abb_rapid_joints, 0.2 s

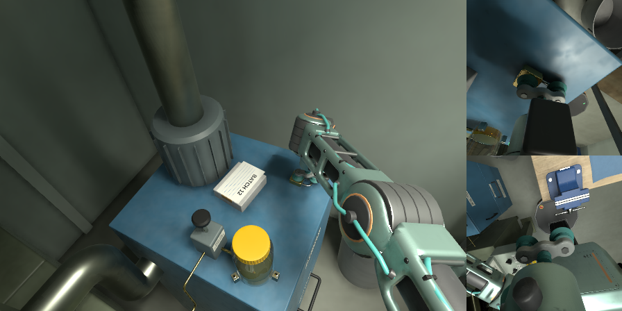R joints 157 -7 70 81 74 -70 -4, 383 63 1321, 0 0 -100, 0 -100 0, 40. L joints 90 34 -21 26 -36 -56 17, 615 627 875, 1 5 -100, 32 -95 -4, 0. Torso joints 716. Camera 125 501 1537, 54 40 -74, 48 -87 -12
T_ROB_R: MoveAbsJ [156.8,-7.1,70.4,81.2,73.9,-69.7,-3.5], vmax, fine, tool0;
T_ROB_R: g_MoveTo 40.0;
T_ROB_L: MoveAbsJ [89.9,33.5,-21.1,25.9,-36.2,-56.3,17.5], vmax, fine, tool0;
T_ROB_L: g_MoveTo 0.0;
Set_torso [716.0];

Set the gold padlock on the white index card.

T_ROB_R: MoveAbsJ [156.7,-6.9,70.7,81.4,73.9,-69.5,-3.4], vmax, fine, tool0;
T_ROB_L: MoveAbsJ [91.4,34.3,-21.9,26.5,-39.4,-56.4,19.3], vmax, fine, tool0;
